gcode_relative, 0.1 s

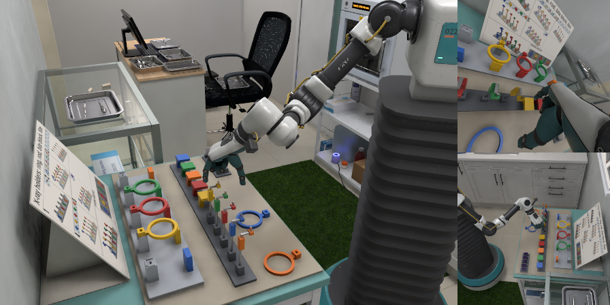R 418 -553 119, -9 0 -100, 15 -99 -1, 60, tips 15 -5 124, 15 98 125, 6 43 74, -10 40 66, -22 39 59. Base. Camera 1258 -266 686, -84 -27 -48, -30 95 -1

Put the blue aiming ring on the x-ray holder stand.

G91 G1 X-2.8 Y13.5 Z-6.5 A0.0 B0.0 C0.0 S60.4
